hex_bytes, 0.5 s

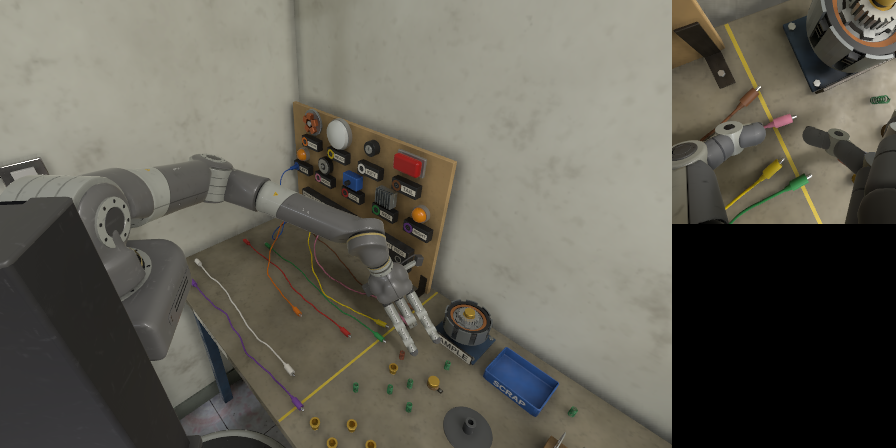R 186 752 659, 42 91 1, 24 -10 -97, 41, tips 0 -33 159, 30 123 158, 0 31 160, -30 123 158. Base. Camera 798, 0 58 82, 100 0 0

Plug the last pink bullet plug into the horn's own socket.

8197E38B2800800800B858008017F4800800800800800800800800800800800800
